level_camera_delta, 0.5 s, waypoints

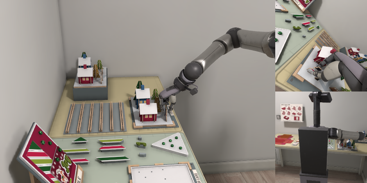R 127 559 993, 0 100 -2, -100 0 5, 4, tips 13 27 105, 13 49 106, 5 37 54, -8 36 48. Base. Camera 614, 1 43 90, 100 -1 0

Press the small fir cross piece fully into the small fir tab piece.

R506471501500500500504t500498500i500505499m500500506r500498507
